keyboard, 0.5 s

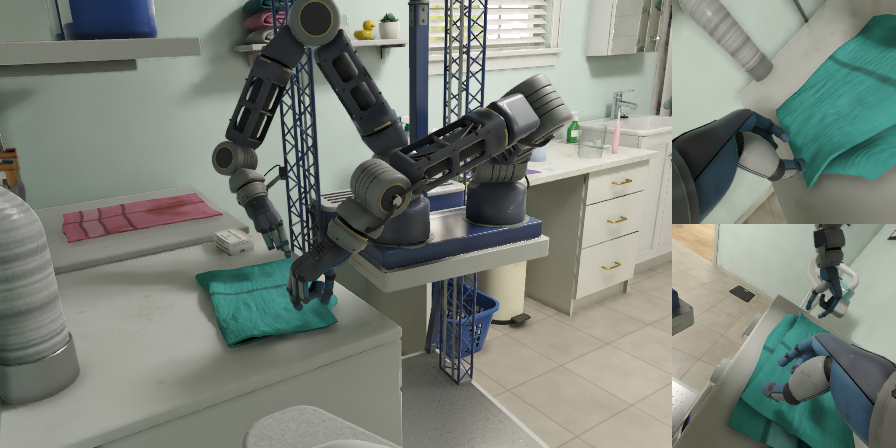R -122 376 997, 29 95 10, 31 0 -95, 18, tips 13 18 105, 12 60 105, 5 36 63, -8 34 56. L -57 377 758, -7 98 16, 92 0 39, 18, tips 13 -18 105, 13 -60 105, 5 -36 63, -9 -34 56. Camera 427, -1 31 95, 100 5 0

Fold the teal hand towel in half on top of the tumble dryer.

R> f22 x1 L> a1 f24 w1
